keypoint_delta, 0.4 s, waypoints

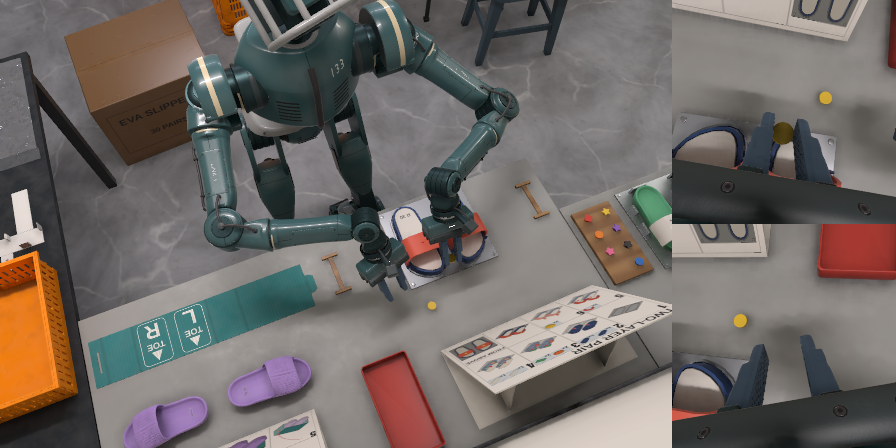R 89 1267 431, 34 84 -42, -79 1 -62, 33. L 226 1254 506, 17 85 -51, -95 0 -32, 20. Base. Camera 1364, -4 90 43, 100 4 0

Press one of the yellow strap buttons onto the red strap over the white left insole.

R568531474514498532534498512 L545485579505500503495500501 B500500500
